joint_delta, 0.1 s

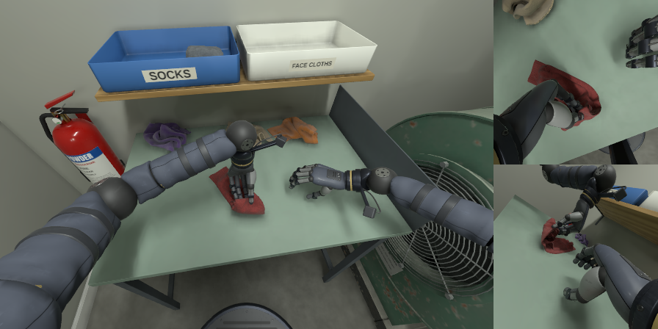R joints 43 62 -68 96 -39 35 92, 497 -178 853, 16 47 -87, 28 82 50, 56, tips 15 11 124, 21 82 125, 4 82 125, -12 83 122, -27 85 109. L joints 59 14 -67 89 60 -103 78, 458 -11 870, -61 -12 -79, -77 -16 62, 1, tips 15 -34 125, 21 -50 125, 7 -50 125, -13 -48 121, -27 -49 110. Torso joints 691. Base. Head 0 49. Camera 128 0 1400, 66 0 -75, 0 -100 0

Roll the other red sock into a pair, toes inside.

R500500500500500500500499t500500500i500500500m500500500r500500500l500500500 L499499504492504500498499t506459479i497522489m498512494r500500500l500500500 B500500500 E501499
